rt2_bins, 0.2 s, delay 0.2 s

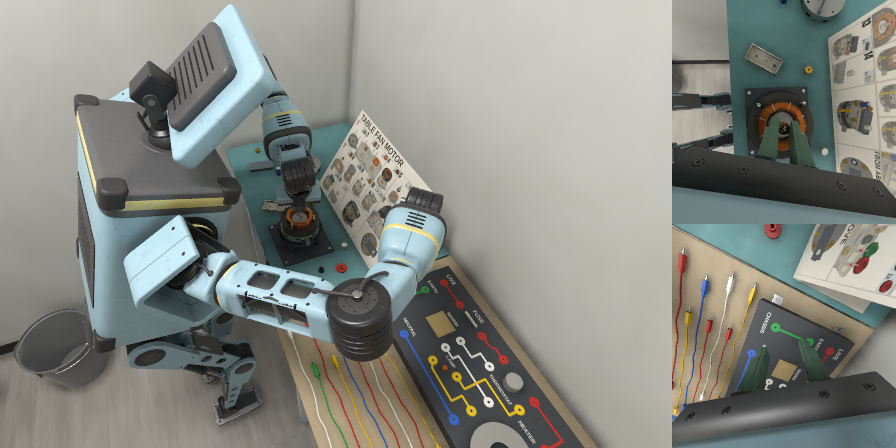R 497 -355 1013, -1 -1 -100, 86 52 -1, 42. L 364 -33 999, 15 38 -91, 93 -38 0, 15. Base. Camera 50 -741 1794, 35 56 -75, 86 -50 3

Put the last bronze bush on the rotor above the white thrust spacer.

0 128 128 128 128 128 128 158 128 128 122 128 128 128 255 128 128 128
